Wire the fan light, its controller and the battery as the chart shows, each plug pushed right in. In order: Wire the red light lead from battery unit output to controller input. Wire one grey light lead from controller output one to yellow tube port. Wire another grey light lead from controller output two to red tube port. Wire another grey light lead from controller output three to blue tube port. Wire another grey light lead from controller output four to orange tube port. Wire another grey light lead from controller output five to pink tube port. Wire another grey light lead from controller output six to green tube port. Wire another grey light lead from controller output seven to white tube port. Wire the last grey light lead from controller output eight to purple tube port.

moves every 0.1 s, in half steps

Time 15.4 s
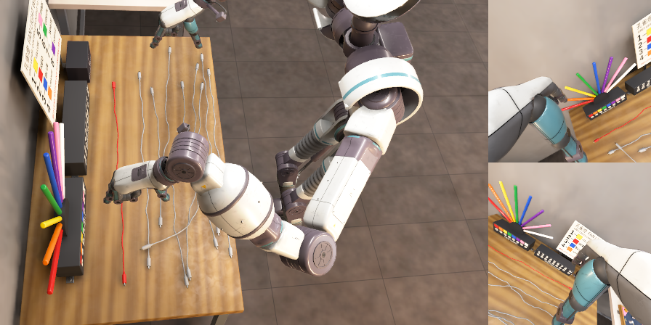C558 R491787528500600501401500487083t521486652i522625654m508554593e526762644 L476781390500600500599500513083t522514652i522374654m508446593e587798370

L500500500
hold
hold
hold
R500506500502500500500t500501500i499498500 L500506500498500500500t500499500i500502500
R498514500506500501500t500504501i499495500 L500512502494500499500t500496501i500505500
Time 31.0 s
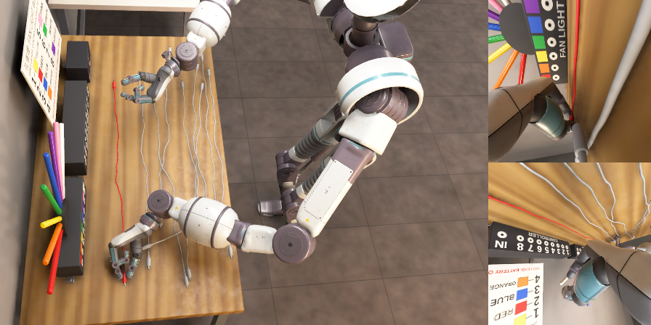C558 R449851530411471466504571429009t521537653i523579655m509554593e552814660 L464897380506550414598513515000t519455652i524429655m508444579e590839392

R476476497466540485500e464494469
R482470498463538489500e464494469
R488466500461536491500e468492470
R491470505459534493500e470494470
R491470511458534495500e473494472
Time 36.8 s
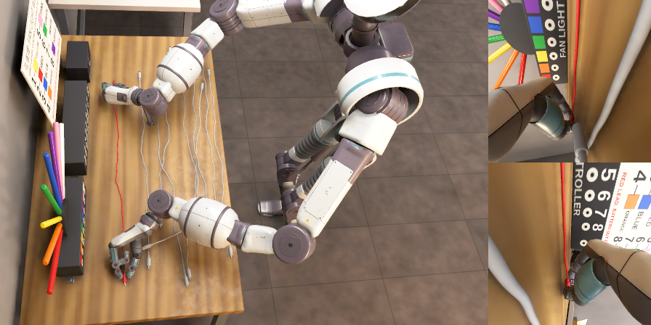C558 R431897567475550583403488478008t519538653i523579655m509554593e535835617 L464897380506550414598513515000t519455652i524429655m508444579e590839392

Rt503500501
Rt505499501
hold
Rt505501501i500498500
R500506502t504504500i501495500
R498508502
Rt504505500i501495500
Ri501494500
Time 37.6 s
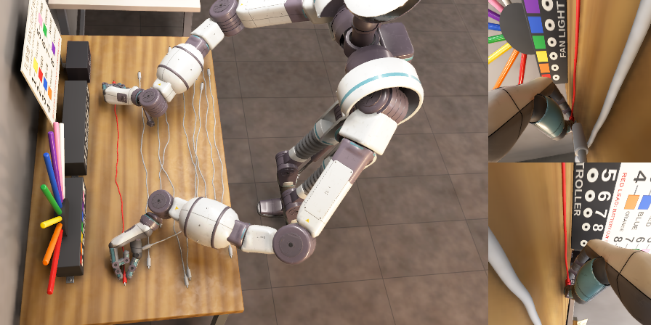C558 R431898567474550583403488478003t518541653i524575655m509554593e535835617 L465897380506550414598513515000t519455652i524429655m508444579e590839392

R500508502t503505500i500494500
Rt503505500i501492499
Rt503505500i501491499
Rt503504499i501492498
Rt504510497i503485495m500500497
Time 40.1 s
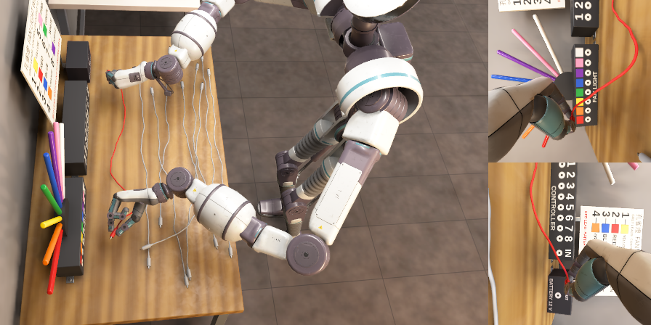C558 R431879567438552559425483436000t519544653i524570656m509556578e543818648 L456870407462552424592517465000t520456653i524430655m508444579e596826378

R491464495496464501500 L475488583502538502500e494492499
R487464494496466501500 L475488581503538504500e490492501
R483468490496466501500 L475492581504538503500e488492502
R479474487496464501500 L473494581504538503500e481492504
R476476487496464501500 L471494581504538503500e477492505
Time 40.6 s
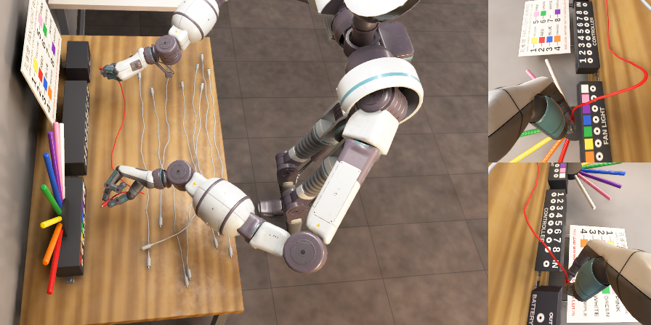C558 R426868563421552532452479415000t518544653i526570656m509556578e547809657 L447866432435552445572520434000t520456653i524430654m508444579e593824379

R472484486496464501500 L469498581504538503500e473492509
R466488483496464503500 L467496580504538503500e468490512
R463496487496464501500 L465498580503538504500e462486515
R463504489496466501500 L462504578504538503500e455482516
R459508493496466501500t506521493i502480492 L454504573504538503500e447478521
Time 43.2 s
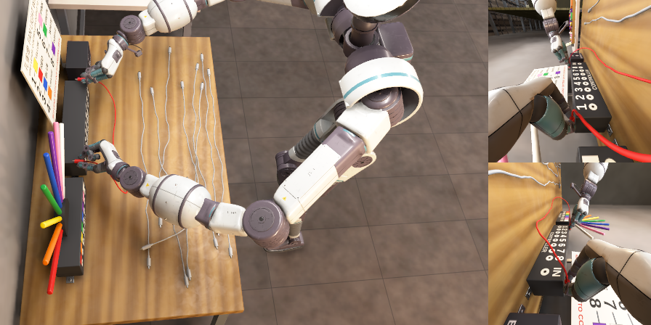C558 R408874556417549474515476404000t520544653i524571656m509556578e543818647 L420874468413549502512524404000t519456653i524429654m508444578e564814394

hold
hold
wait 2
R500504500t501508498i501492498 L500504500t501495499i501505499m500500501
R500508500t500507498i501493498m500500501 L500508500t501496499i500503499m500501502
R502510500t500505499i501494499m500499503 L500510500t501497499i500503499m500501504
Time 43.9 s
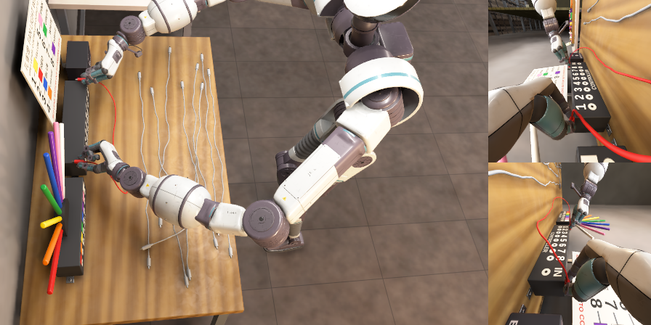C558 R408875556417549474516476404000t519544653i524571656m509556579e543819647 L420875468413549501512524404000t519456653i524429655m509444579e564815394

R500508500i501494498m500499504 L500510500i500503499m500501504
R500510500t502505499m500499504 L500512500m500501504
R498510500m500500503
R498510500
Rm500500502 Lt503498500m500500502
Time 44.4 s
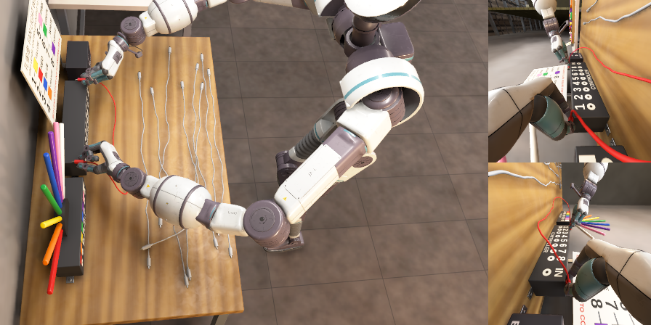C558 R409875556417549474516476404000t518544653i524572656m509555584e543820646 L420876468413549501512524404000t518457653i524428655m509446584e564816395

Rt504504499i501494498m500500502 Li500503500
Rm500500502 Lm500500502
Ri501494499m500500502 Lm500500502
Rt504503500 Li500502499m500500502
Rt504505499i501492498m500500502 Lt502496499i501504498m500500502
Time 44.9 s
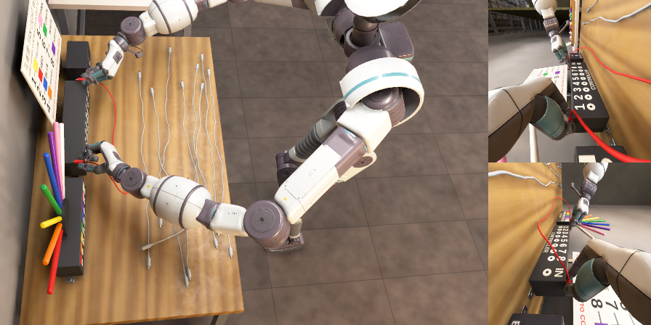C558 R409875556417549474516476404000t518544653i524572656m509555587e543820647 L420876468413549501512524404000t519457653i524428656m509446587e564816395

R498506500t504511497i502487496m500500501 Lt503490497i502510496m500500501
Rt505519494i504480493m500500498 L498504502t503483495i503517494m500500497
R500502500t505522493i504477491m500500496 L502498502t504481494i504521493
R502498502502500498500 L508490503m500500496
R510488503504500501500i504476491m500500496 L520480517496500499500m500500496
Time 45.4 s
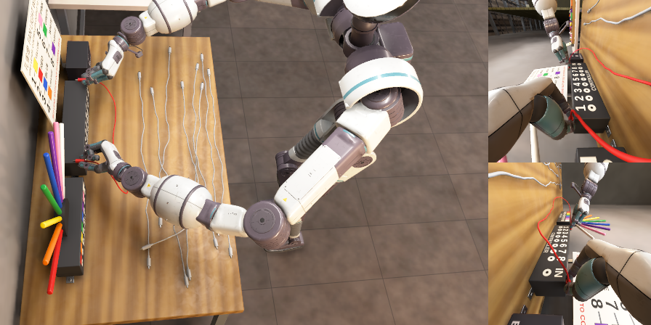C558 R409875556417549474515476404000t518545653i524571656m509555584e543819647 L421875468413549501512524404000t519455653i526429655m509446584e565815394

R517478506504500501500i504477491m500500496 L534474535t503484495i501516494m500500496
R530476514504500501500t505515495i503483494 L538480564496502499500t503490497i500510496m500500496
R537484523504498501500t505510497i501489496m500501497 L533494585496502497500t503492498i500508497m500499497
R536496533 L521502602496500497500
R529502540502500498500 L510504606496500499500m500499499
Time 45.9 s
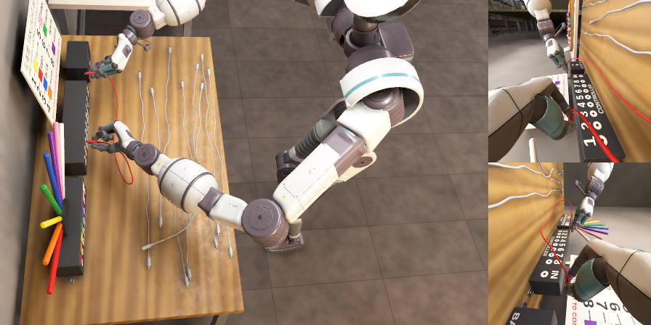C558 R417871562417549476516480403000t519544653i524571656m509556579e548814656 L429871489413550500512520403000t519456653i524428655m509445579e563814395

R522506545504500499500 L504506607496500499500
R516506550504500501500t503512497 L500506605496500499500
R511508552504498501500i502489497 L498506607496500499500
R507508553 L496508606496500499500
R501508555504500501500 L494508606t503490497i502510497
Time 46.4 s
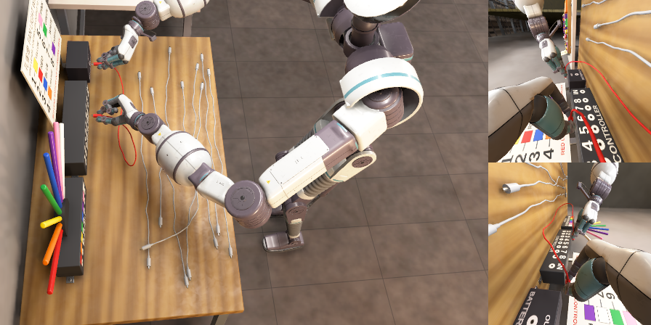C558 R420872576416550477516483403000t519544653i525571656m509556579e554811663 L428873518413550498512517402000t519456653i524428655m509444579e552818410

R501514553 L494510606496500499500t503491497i502509497
R500516548504500501500 L492512606
R497518550504500501500 L491512602496500499500i501510497
R496524544504500501500 L491520598t503488497i501511496e467510582
R497528536504500499500 L491522588498500500500t503486496i502513495
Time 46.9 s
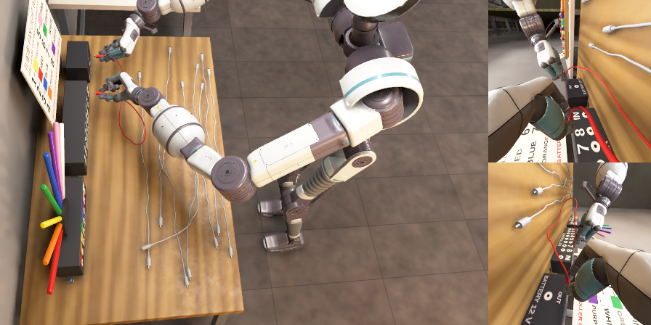C558 R420877589416550479516487402000t519544653i525571656m509556579e557812666 L426876545414550496512514402000t519456653i524429655m509444579e542821432

R497528522 L491528565496500499500t503484495i502515494
R496524512502502500500 L495528542t504482494i503517494
R498516502 L497518520t504481493i503519493
R498506500 L499512506t504483495i503516495
Lt503490497i501510497
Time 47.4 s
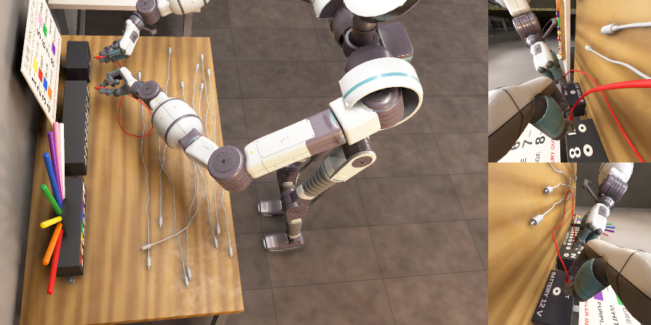C558 R419881591416550480516488402000t519544653i525571656m509556579e557814665 L424881553414551496512512401000t519455652i525429655m509444579e540825443

Lt503492498i501508497
R502504500
hold
hold
hold
hold
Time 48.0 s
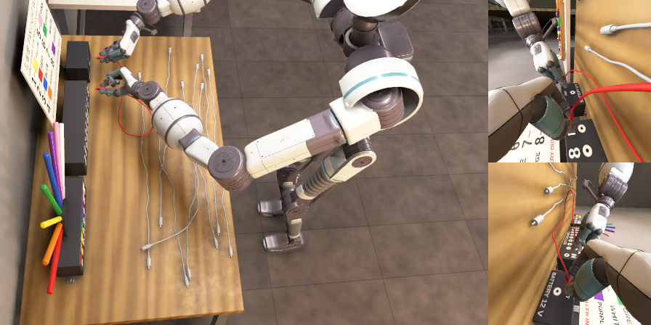C558 R419882591416551480516488402000t519544653i525571656m509556579e558814665 L424882553414551496512512401000t519456653i525428655m509444579e540825443

R500500500
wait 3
R498508500 L498510500
R496518499500502500500 L494520499500498500500
R492528499 L492530501
R488530498500502500500 L488530500500498500500
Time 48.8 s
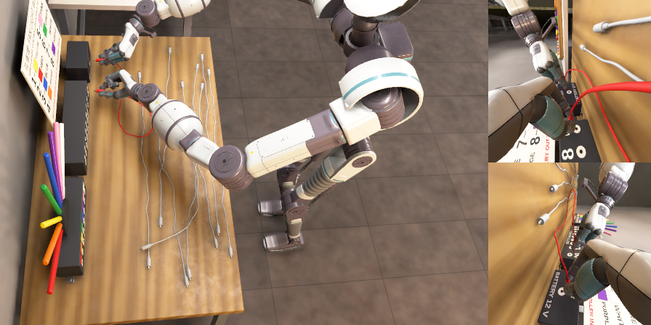C558 R418886591416551481515488402000t519544653i525571656m509556579e557817663 L423886553414551495513512402000t519456653i525428655m509444579e541828445

R488524498500504500500 L486524498500496500500
R488518496 L486518498
R488510498 L486510498
R486504498 L484504498
R486502498 L486502498
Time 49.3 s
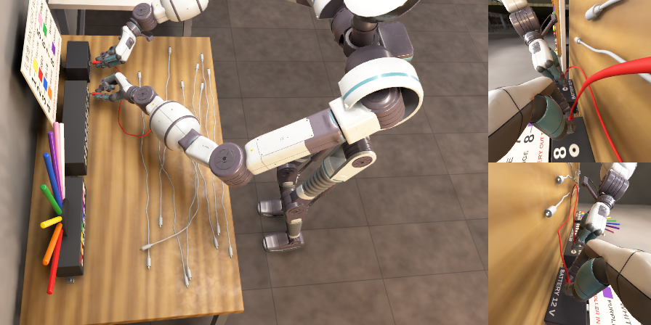C558 R415889591416551482513488402000t519544653i525571656m509556579e555820659 L419890552414551494515512402000t519456653i525428655m509444579e541830449

R488502498 L488500498
R492500499 L492500499
R492498499t503512496i501487496 L494498499
Rt503514495i502485495 L494500499
Rt503516495i502484494 Lt502489497i501510497
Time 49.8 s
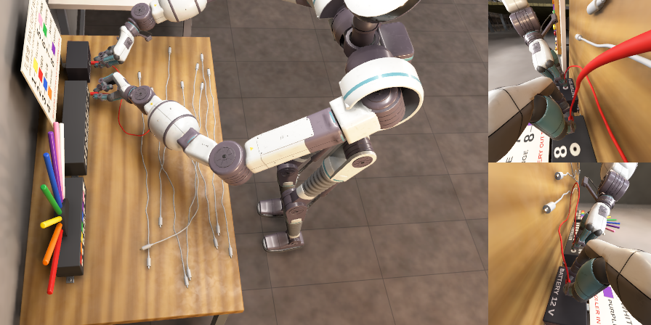C558 R413889590416551482513488402000t520544653i524571656m509556579e553820657 L418889552414551494514512402000t520456653i525428655m509444579e540829450

Rt503519494i503482493 Lt502487496i501512496
Rt503521494i503480493 Lt502485496i501514496
Rt504523492i504479492 Lt502484495i502516495
Lt503482494i503518494
Rt504521493i504478492 Lt503481494i503519493
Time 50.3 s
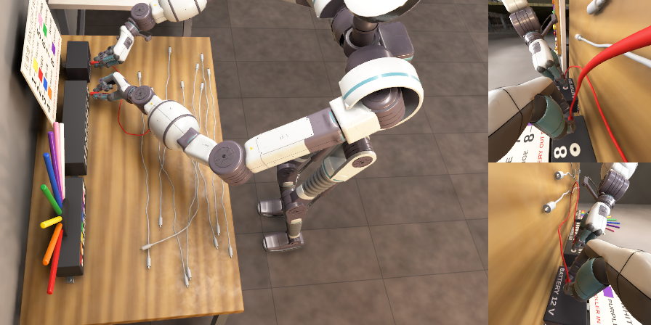C558 R413889590416551482513488402000t519545653i525571656m509556579e553820657 L418889552414551494514512402000t520455653i524429655m509444579e540829450

hold
Lt503481493
R494502501 L494502497
L493504495
R492504499 L492504497
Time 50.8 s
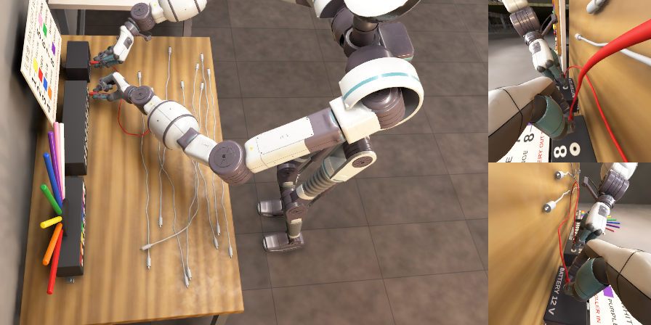C558 R413889591416551482513488402000t519545653i527571656m509556579e553820657 L417889552414551494514512402000t520455652i524429655m509444579e540829450

L492506499
R492502497 L492504501
R493500495
R492498497 L494500499
L495500495
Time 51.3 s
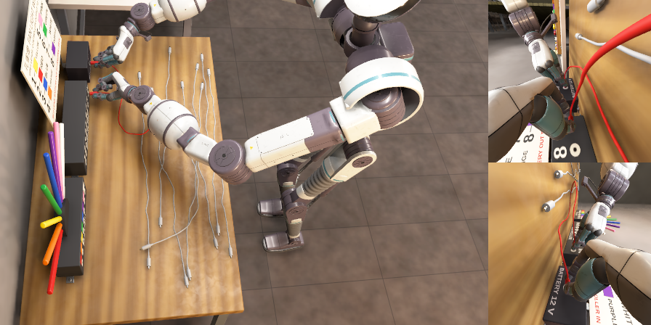C558 R413889590416551482513488402000t519545653i527570656m509556579e553820657 L417889553414551494514512402000t520455652i524429655m509444579e540829451

hold
R494504499t505521493 L494504497
hold
hold
L494504497
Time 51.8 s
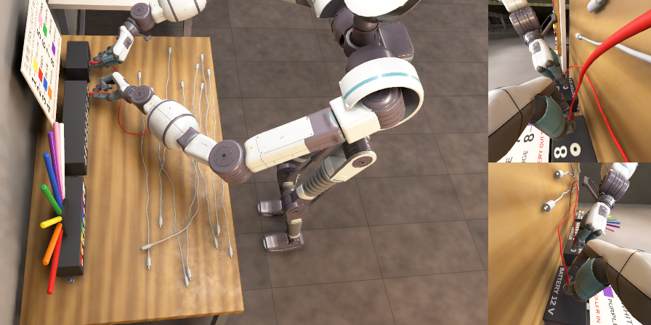C558 R413889590416551482513488402000t520545653i527571656m509556579e553820657 L417889552414551494514512402000t520455652i524429655m509444579e540829451

hold
hold
R492504501 Lt502482494
R490504501
R488504498
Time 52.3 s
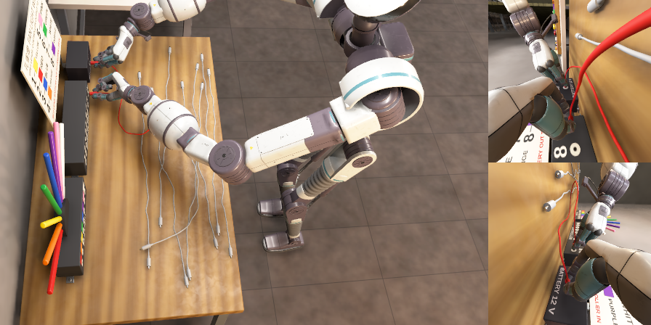C558 R413889591416551482513488402000t520545653i527571656m509556579e552820657 L417889552414551494514512402000t520455652i524429655m509444579e540829451

R488504496
Rt506521492
R491500495
R490500497
R490500499
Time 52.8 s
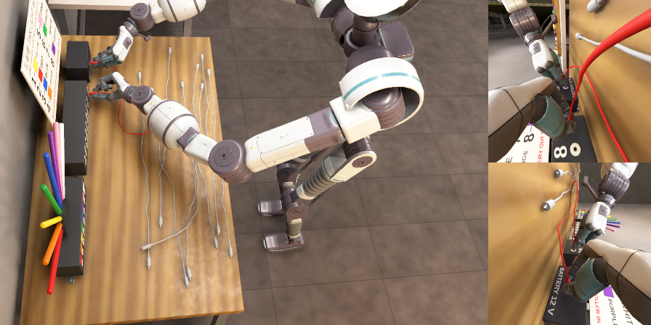C558 R412889590416551482513488402000t521545653i527571656m509556579e552820657 L417889552414551494514512402000t520455652i524429655m509444579e540829451

R490502501
hold
hold
R492504499
hold
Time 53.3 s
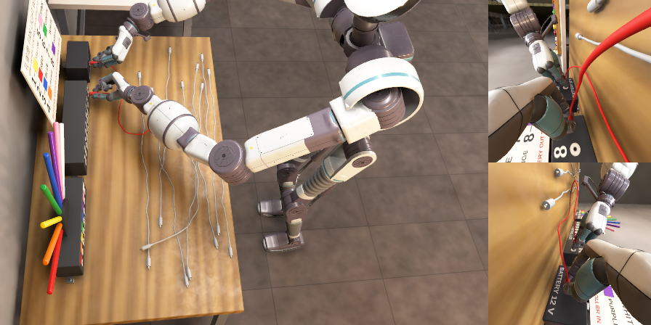C558 R412889590416551482513488402000t521545653i527571656m509556579e552820656 L417889552414551494514512402000t520455652i524429655m509444579e540829451

hold
R490502499t506523492i502475490 L490504497t502479492i504522491
R486502500t506525491i502474489 L486504496t502478492i504523490
R484502500i502473489 L484504496i504524490
R484504498i500473488 L482504496t502477492
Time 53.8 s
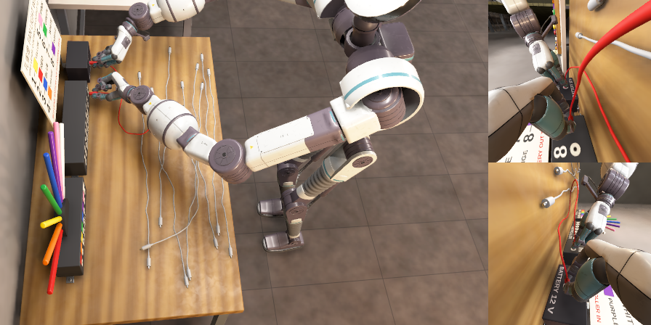C558 R411889590416551482513488402000t520545653i526570656m509556579e551820656 L416889552414551494514512402000t519455652i524429655m509444579e540829452

R484504498 L481504493
R482500498i503474489 L482504496
Ri501474489 L484504496
L484504496
Rt502525491i501473488
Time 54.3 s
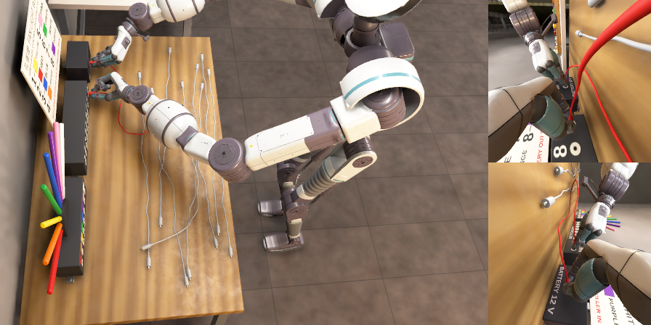C558 R411889590416551482513488402000t521544653i524570656m509556579e551820655 L416889552414551494514512402000t520455653i524429655m509444579e539829452

hold
hold
R482502500t504528489i506471487 Lt502474490i505526489
R480504499t504529489i506470487 Lt502473490
R478502499 Lt502473489
hold
hold
R478504499
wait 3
R488504500t504532487i507466484 Lt503470488i506530486
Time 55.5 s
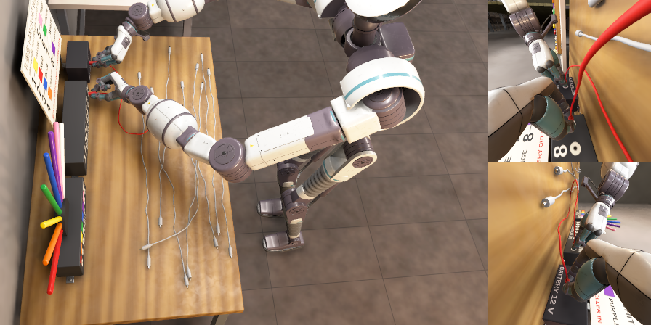C558 R411889590416551482514488402000t521544653i524570656m509556579e551820655 L416889552414551494514512402000t520455652i524429655m509444579e539828452

R498504502t504533486 Lt503469487i506531486
Ri507465483
Lt506469487
hold
R490502501
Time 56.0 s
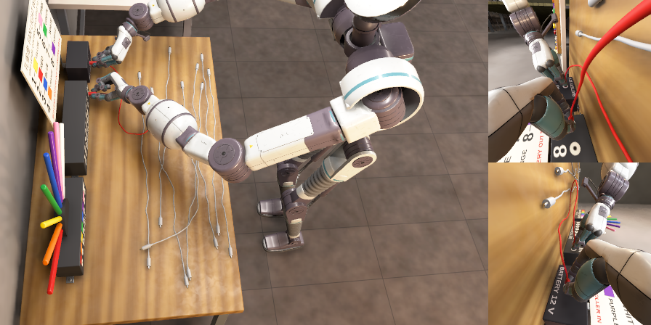C558 R411889590416551482513488402000t520545653i524570656m509556579e551820656 L416889552414551494514512402000t520455652i524429655m509444579e539828452

R488502500
R486502500
R484502498
R482504498
R480504499
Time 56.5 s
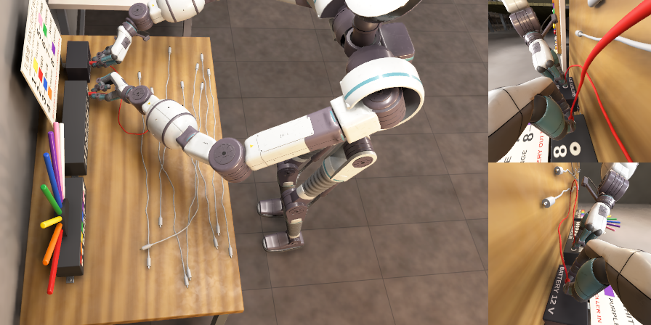C558 R411889590416551482513488402000t520545653i524570656m509556579e551820655 L416889552414551494514512402000t520455652i524430655m509444579e539829452

R478504499
hold
R478504499
hold
hold
R476504499
hold
R474504499
R472504498
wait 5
R472506498t505536484i507462481 Lt505466485i507534483
R470506498t505537483i507462480
R468506498 Lt505465484i507535482
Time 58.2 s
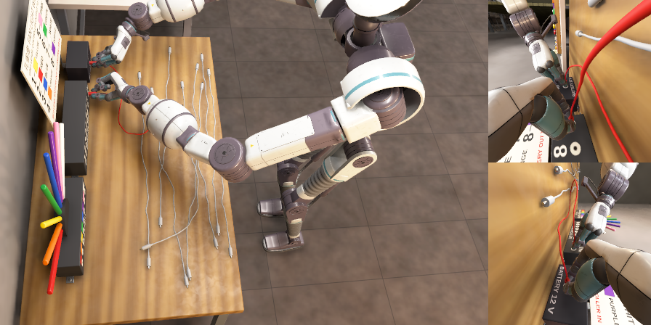C558 R411889590416551482514488402000t521545653i525570656m509556579e550820655 L416889552414551494514512402000t520455652i524430655m509444579e539828453

Ri507461480
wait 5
R468506498t505539482i507460478 Lt505464483i507537480
R466506498i508459478 Lt505463483
hold
R466506498
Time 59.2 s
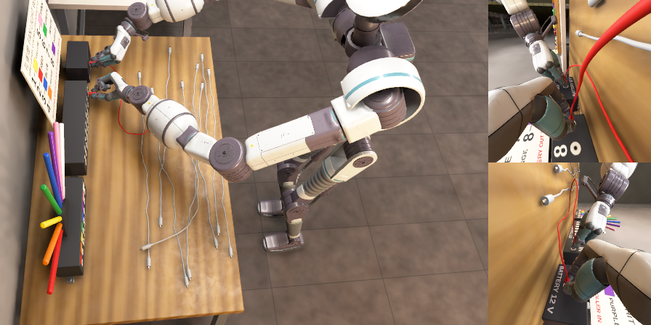C558 R410889590416551482514488402000t521545653i525570655m509556579e550820654 L416889552414551494514512402000t520455652i525430655m509444579e539829453

hold
R466508498
hold
hold
R474514499
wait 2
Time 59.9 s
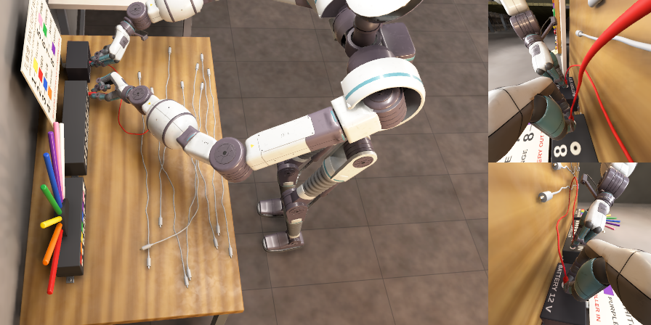C558 R409888590416551482513488402000t521547652i524569655m509556579e549820654 L416889552414551494514512402000t520455652i525430655m509444579e539829453

R484512498t503520493i504478492 L492504497
R494510499t501500500i500499500 L500504498
R498510500t500499500i500501500 L502504500
R498508500 L504502501t506465485i506535482
Rt501500500i500500499 L504500501t507472489i505529487m500499499
